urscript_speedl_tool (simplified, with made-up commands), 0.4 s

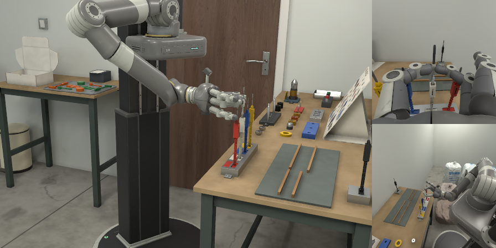R 199 334 1400, 89 0 -45, -45 0 -89, 3, tips 0 -15 157, 30 100 174, 0 11 160, -30 99 175. Base. Camera 556, 0 28 96, 100 -2 0

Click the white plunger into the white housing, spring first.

speedl(in_tool([-0.054, 0.001, 0.000, 0.00, 0.00, 0.00]), a=5)
rq_move(255)
set_thumb([0.000, 0.005, -0.003])
set_index([0.000, -0.016, 0.006])
set_middle([0.000, -0.008, -0.005])
set_ring([0.000, -0.014, 0.006])
set_base([0.000, 0.000, 0.000])
